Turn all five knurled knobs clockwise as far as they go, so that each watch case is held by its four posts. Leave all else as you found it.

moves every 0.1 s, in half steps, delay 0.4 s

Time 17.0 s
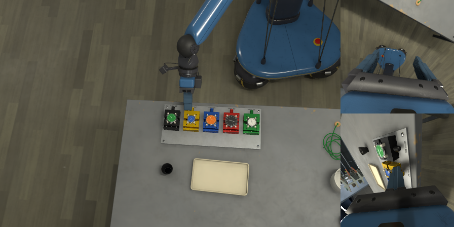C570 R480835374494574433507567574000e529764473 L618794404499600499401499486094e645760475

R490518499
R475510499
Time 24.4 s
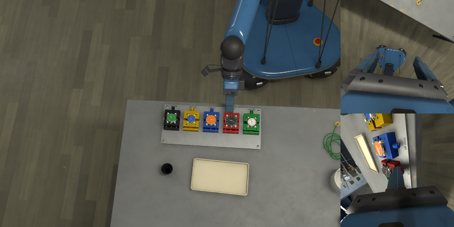C570 R517835371495574433507567574000e546771482 L618794404499600499401499486094e645760475

R587486495
R608494493
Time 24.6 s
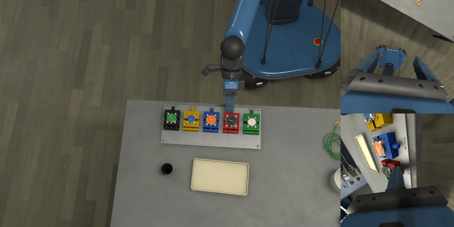C570 R516835371495574433507567574000e546771482 L618794404499600499401499486094e645760475

R602504491
R567514492
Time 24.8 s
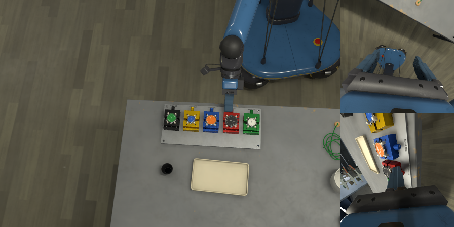C570 R517833371494575434507567574000e547772484 L617794403499600499401499486094e645760475

R528522497
R490518499
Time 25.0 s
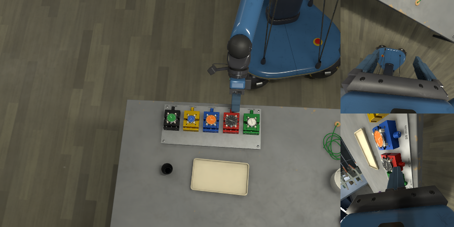C570 R525833370494575434507566574000e549772485 L617794403499600499401499486094e645760475

R466508501
R451502503
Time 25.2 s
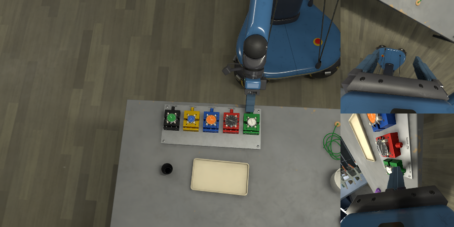C570 R539833369494575434506567574000e553773485 L618794404499600499401499486094e645760475

R451502503
R473496501502500501500
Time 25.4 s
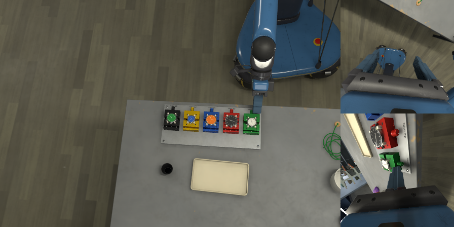C570 R540835369494575434507566574000e553773485 L618794404499600499401499486094e645760475

R498488499
R528486497
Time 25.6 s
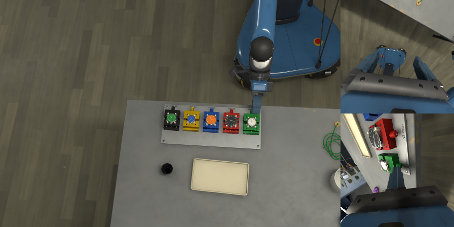C570 R538835369495574433507567574000e552773485 L618794404499600499401499486094e645760475

R546494498
R540508499
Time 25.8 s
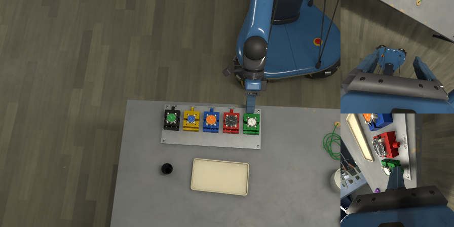C570 R532835369495574433507567574000e551773485 L618794404499600499401499486094e645760475

R519516499
R490516499
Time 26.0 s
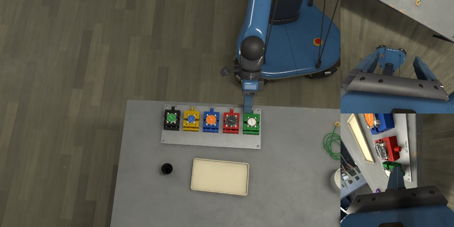C570 R532834369495575434507566574000e551773485 L617794403499600499401499486094e645760475

R466510501
R453506504
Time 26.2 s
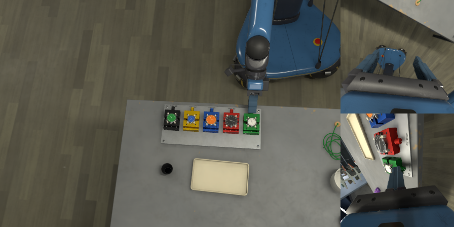C570 R537833369494575434507566574000e552773485 L618794404499600499401499486094e645760475

R456504502
R475496501
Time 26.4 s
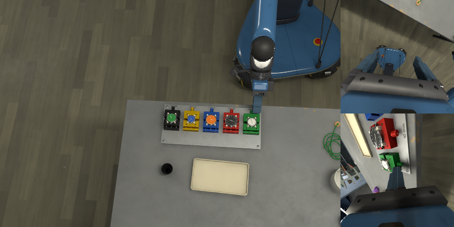C570 R540835369494575434506566574000e553773485 L618794404499600499401499486094e645760475

R498486499
R528486497
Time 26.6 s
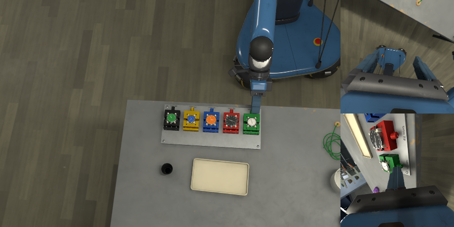C570 R536835369494574433506567574000e552772485 L618793404499600499401499486094e645760475

R545494496
R535508499
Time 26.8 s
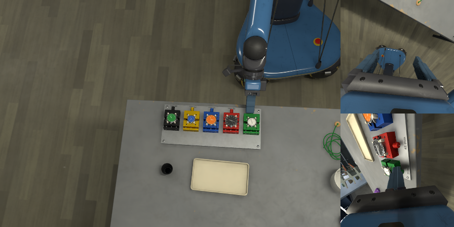C570 R533835369495574433506567574000e551772485 L618794404499600499401499486094e645760475

R513516499
R489516501
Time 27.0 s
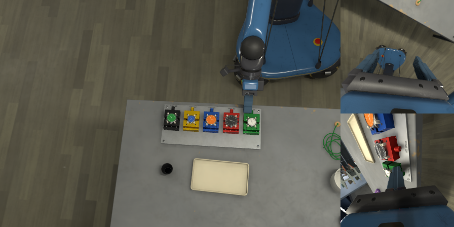C570 R533833369494575434507566574000e551773485 L617794403499600499401499486094e645760475

R477510500
R468510502
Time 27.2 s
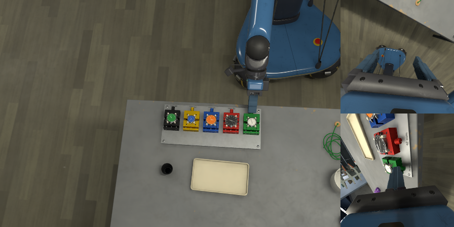C570 R537833369494575434507566575000e552773485 L618794404499600499401499486094e645760475

R466510501
R473512501
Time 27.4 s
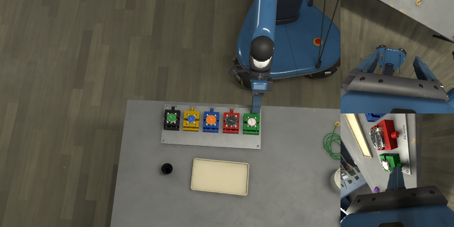C570 R539835369494575434506566574000e553773485 L618794404499600499401499486094e645760475

hold
hold
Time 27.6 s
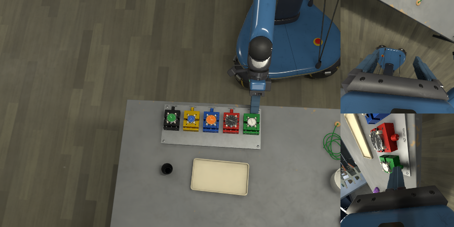C570 R537835369494574433506567574000e552772485 L618793404499600499401499486094e645760475

hold
R491496504
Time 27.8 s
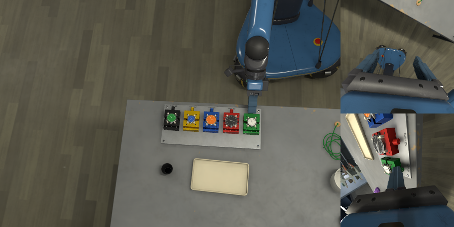C570 R535835369495574433506567574000e551772484 L619793404499600499401499486094e645760476

R490482507
R493462509
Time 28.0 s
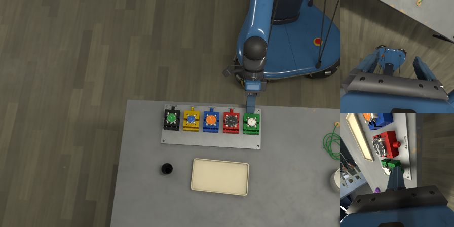C570 R534835369495574433506567574000e551772484 L619794404499600499401499486094e645760475

R499442512499500502540
R503428519500500500540
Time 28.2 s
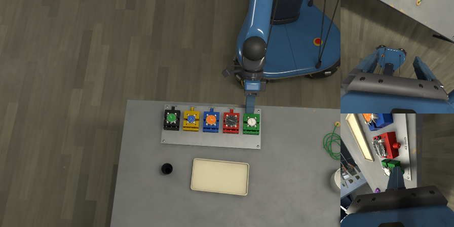C570 R534835369495574433507567574000e551773485 L618794404499600499401499486094e645760475

R504418524500500500540
R503416528500500500540
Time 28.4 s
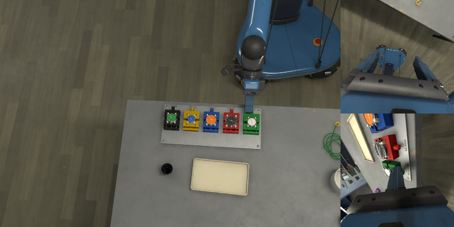C570 R533834370495575434507567574000e551773485 L618794404499600499401499486094e645760475

R503422528500500500540
R501436527500500500540
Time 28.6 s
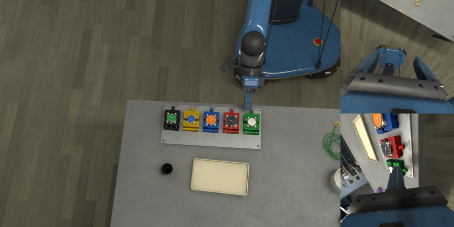C570 R532828371494575434506567574000e551773488 L617794403499600499401499486094e645760475

R500450521500500500540
R501472513500500500540
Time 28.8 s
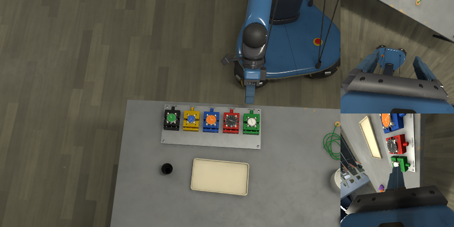C570 R533819374494575434506567574000e552774491 L618794404499600499401499486094e645760475

R501490504500500500539
hold
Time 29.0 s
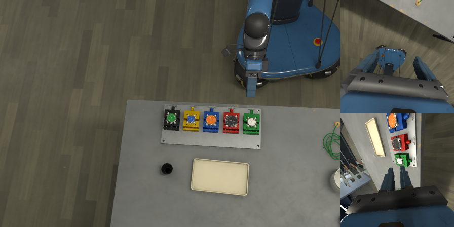C570 R534808377494574434506567574034e553775495 L618794404499600499401499486094e645760475

hold
hold
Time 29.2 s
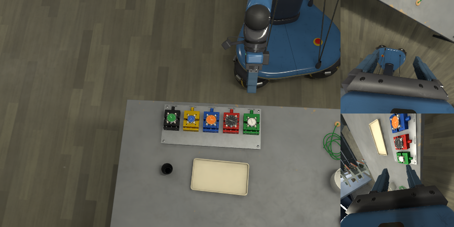C570 R533804379494575434506567574055e553775495 L618794404499600499401499486094e645760475

hold
hold
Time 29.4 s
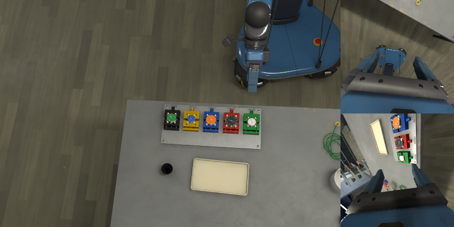C570 R534803380494575434506567574084e553775496 L618794404499600499401499486094e645760475

hold
hold
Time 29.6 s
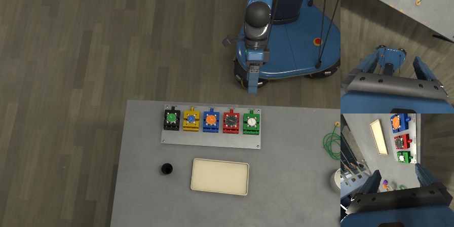C570 R534803380494575434506567574094e553775496 L618794404499600499401499486094e645760475

hold
hold
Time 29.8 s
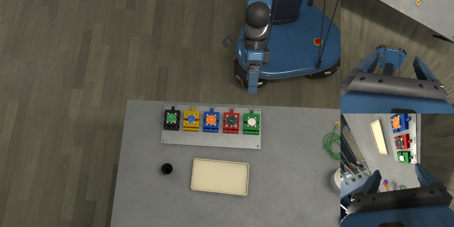C570 R534803380494575434506567574094e553775496 L618794404499600499401499486094e645760475

hold
hold
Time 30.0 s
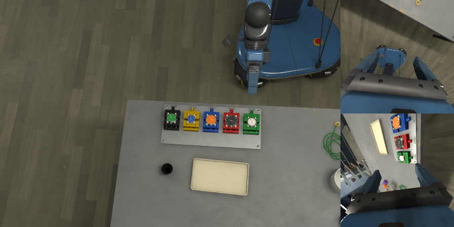C570 R533803380494575434506567574094e553775496 L618794404499600499401499486094e645760475

hold
hold
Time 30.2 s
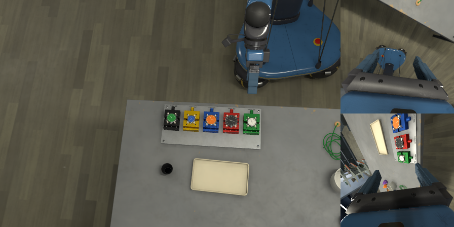C570 R534803380494575434506567574094e553775496 L618794404499600499401499486094e645760475

done
